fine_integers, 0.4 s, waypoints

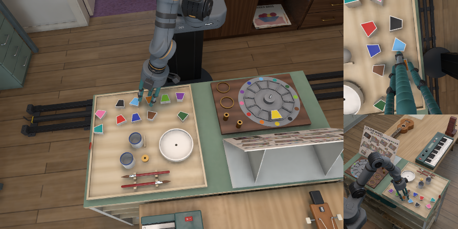R 480 -215 34, 2 -33 -95, -82 -54 17, 45. Base. Camera 1062 -107 880, -50 -1 -87, 10 99 -7
47980,-21538,3443,25226,-13219,2533,4455,0,0,0

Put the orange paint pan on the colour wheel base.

48021,-21264,4238,25351,-13005,2570,3475,0,2,0
